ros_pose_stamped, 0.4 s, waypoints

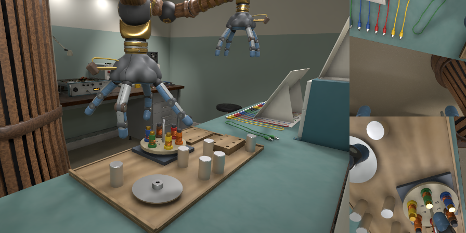R 411 -239 147, 0 0 -100, 17 99 0, 140, tips 0 -83 179, 146 0 158, 0 76 179, -142 0 161. L 777 326 338, 0 0 -100, 37 -93 0, 195, tips 0 110 179, 110 0 179, 0 -110 179, -110 0 179. Camera 548 -838 330, -5 96 -26, 100 6 3
right_pose: {position: {x: 0.4115, y: -0.2392, z: 0.1465}, orientation: {x: -0.086, y: -0.996, z: 0.001, w: 0.001}}
right_gripper: {position: 0.1395}
right_thumb: {thumb_x: 0.0000, thumb_y: -0.0834, thumb_z: 0.1793}
right_index: {index_x: 0.1456, index_y: -0.0001, index_z: 0.1577}
right_middle: {middle_x: 0.0003, middle_y: 0.0757, middle_z: 0.1791}
right_ring: {ring_x: -0.1422, ring_y: 0.0002, ring_z: 0.1610}
left_pose: {position: {x: 0.7774, y: 0.3261, z: 0.3378}, orientation: {x: -0.982, y: -0.189, z: 0.001, w: 0.000}}
left_gripper: {position: 0.1954}
left_thumb: {thumb_x: 0.0000, thumb_y: 0.1097, thumb_z: 0.1788}
left_index: {index_x: 0.1098, index_y: 0.0000, index_z: 0.1788}
left_middle: {middle_x: 0.0000, middle_y: -0.1098, middle_z: 0.1788}
left_ring: {ring_x: -0.1098, ring_y: 0.0000, ring_z: 0.1788}

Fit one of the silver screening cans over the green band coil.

right_pose: {position: {x: 0.4006, y: -0.2683, z: 0.1334}, orientation: {x: -0.086, y: -0.996, z: 0.002, w: 0.001}}
right_gripper: {position: 0.1106}
right_thumb: {thumb_x: 0.0000, thumb_y: -0.0703, thumb_z: 0.1793}
right_index: {index_x: 0.1450, index_y: -0.0001, index_z: 0.1584}
right_middle: {middle_x: 0.0003, middle_y: 0.0569, middle_z: 0.1791}
right_ring: {ring_x: -0.1463, ring_y: 0.0002, ring_z: 0.1571}
left_pose: {position: {x: 0.7771, y: 0.3257, z: 0.3381}, orientation: {x: -0.982, y: -0.189, z: 0.001, w: 0.000}}
